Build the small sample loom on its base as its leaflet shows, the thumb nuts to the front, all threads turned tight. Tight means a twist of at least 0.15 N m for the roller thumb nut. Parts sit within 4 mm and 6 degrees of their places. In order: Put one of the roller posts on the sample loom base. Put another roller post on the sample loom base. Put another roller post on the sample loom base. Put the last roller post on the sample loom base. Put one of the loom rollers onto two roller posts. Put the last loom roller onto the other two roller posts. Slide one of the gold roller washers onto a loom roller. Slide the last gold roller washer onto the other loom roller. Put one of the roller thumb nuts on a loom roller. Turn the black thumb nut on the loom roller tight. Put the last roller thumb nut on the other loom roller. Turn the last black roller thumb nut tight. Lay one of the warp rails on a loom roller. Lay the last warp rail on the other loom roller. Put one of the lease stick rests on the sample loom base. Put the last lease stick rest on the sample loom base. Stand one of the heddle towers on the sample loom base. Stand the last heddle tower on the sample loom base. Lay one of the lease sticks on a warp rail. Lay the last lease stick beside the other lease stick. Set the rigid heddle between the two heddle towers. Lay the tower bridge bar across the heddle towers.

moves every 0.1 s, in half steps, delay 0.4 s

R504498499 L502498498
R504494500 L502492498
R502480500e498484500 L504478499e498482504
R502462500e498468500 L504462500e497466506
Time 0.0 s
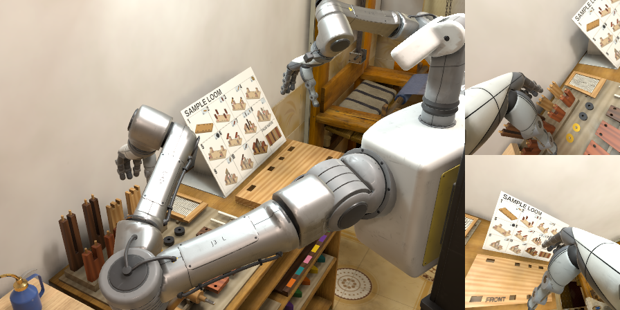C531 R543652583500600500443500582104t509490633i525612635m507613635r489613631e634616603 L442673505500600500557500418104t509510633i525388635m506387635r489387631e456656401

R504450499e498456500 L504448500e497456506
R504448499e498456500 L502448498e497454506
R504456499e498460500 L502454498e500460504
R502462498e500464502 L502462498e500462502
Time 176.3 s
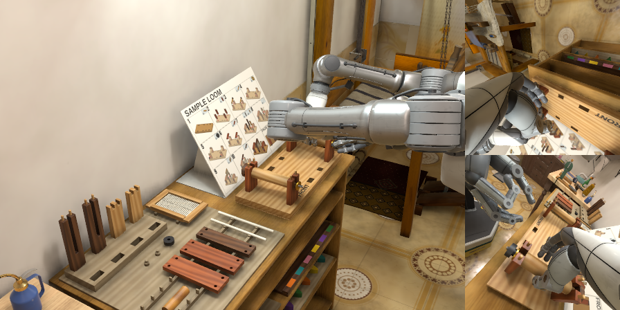C531 R564708623505600507447509415040t514523634i525579635m507579635r489544571e653662615 L576699591414547519456449426036t514475634i526423636m507423635r490457572e528650531

R502434498 L436480462525476463500
R500416496 L419480456517476462500
R490416483 L405480452509476459500
R475428457500498500500 L397480451503478458500e439450357
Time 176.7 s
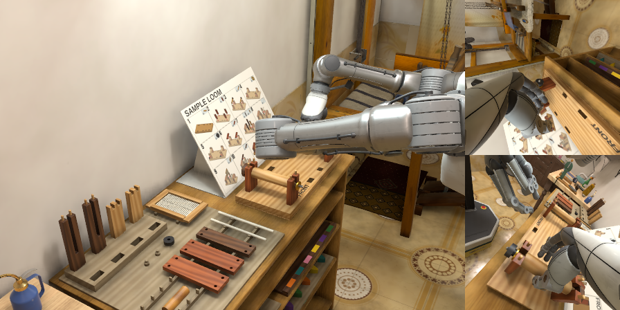C531 R564706623505600507447509415040t514523634i525579635m507579635r489544571e654661615 L571696586424562519462481410036t514475634i526423636m507423635r490457572e519657515

R460454431 L393480452499480460500e449430361
R448478413 L391480452497480459500e461420362
R443496404 L391482452497482461500e474416368
R444500400 L393486450496484463500e488414384
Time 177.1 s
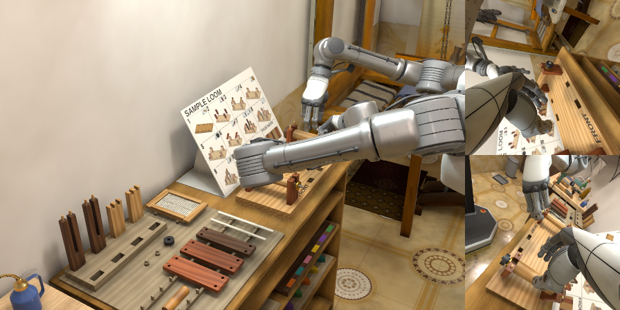C531 R563690621505600507448509415040t514523634i525579635m507579635r489544571e651654617 L554692576442580514476500403036t514475634i526423636m507423635r490457572e506653486

R444498402 L396490449496486467500
R445498405 L396496449497488473500
R443498404 L398502447498490480500
R444500402 L400508445498492484500
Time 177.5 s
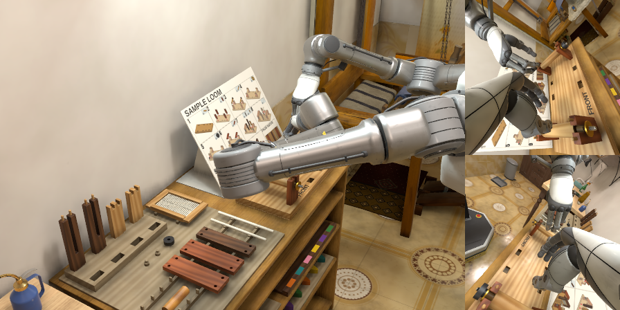C531 R551686602506600507448509415040t514523634i525579635m507579635r489544571e641654611 L532689566467594506490503401036t514475634i526423636m507423635r490457572e501635459

R445504405 L402514444498494488500
R447512407502500502500 L404518442499496492500
R459526426 L404520442499496492500
R477544457 L404520442499496494500
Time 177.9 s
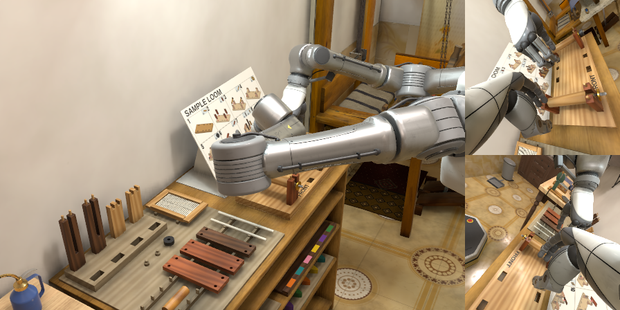C531 R538686582506600507448509415040t514523634i525579635m507579635r489544571e629654602 L510690555485599502498502400036t514475634i526423636m507423635r490457572e503620441

R494542485 L406520444499496494500
R502522498 L406520444499496494500
L408524442499496494500
L413532441499498494500
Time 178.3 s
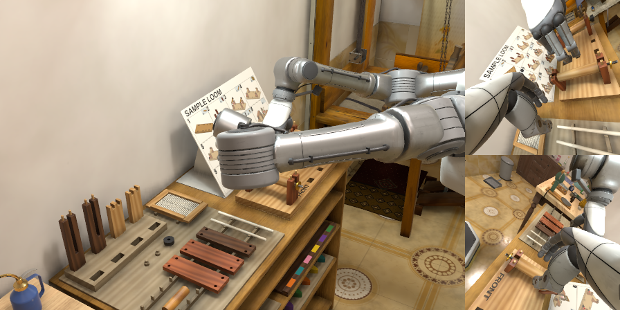C531 R528690565506599508448510415040t514523634i525579635m507579635r489544571e620655592 L489694542492600501501501400036t514475634i526423636m507423635r490457572e505612435

L416544443499498496500
L422556448e489542523
L437560454498500500500
L454554462
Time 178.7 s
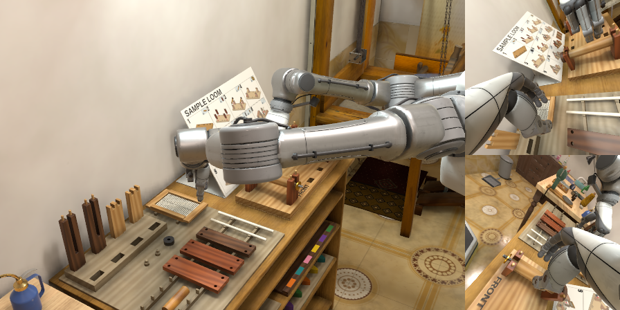C531 R527695564505600508448510415040t514523634i525579635m507579635r489544571e621657591 L469700530497600501504501400036t514475634i526423636m507423635r490457572e506612434

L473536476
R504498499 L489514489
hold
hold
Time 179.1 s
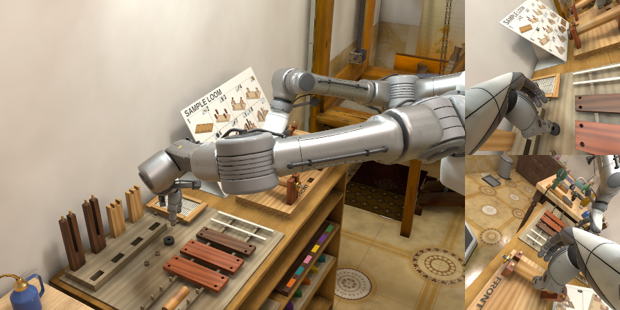C531 R527695564505600508448510415040t514523634i525579635m507579635r489544571e621656591 L454710520500600500504500400036t514475634i526423636m507423635r490457572e504619437

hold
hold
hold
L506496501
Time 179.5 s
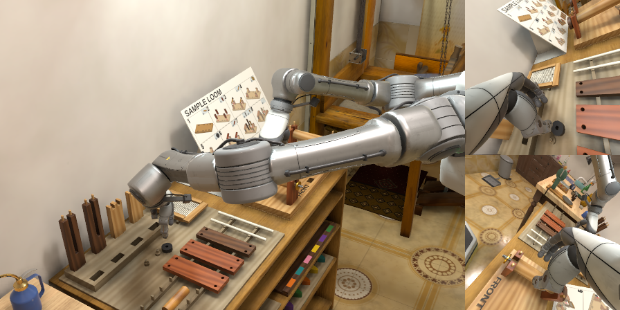C531 R527695564505600508448510415040t514523634i525579635m507579635r489544571e621657591 L450716517500600500504500400036t514475634i526423636m507423635r490457572e504623438

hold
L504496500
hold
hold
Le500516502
